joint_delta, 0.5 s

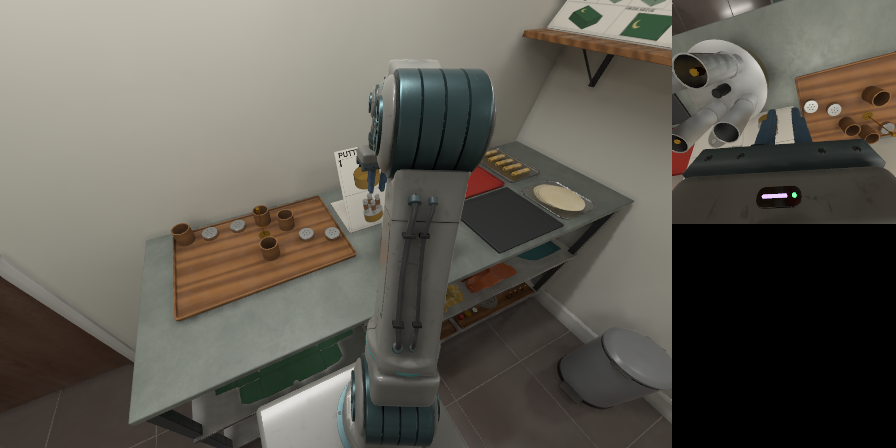R joints 24 17 -2 96 1 67 -19, 495 -214 1110, 0 0 -100, 13 99 0, 21. Torso joints 530. Base. Head -23 44. Camera -1 118 1544, 66 -28 -70, -39 -92 0

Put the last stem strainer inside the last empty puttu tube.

R386567534446487487651508 B500500500
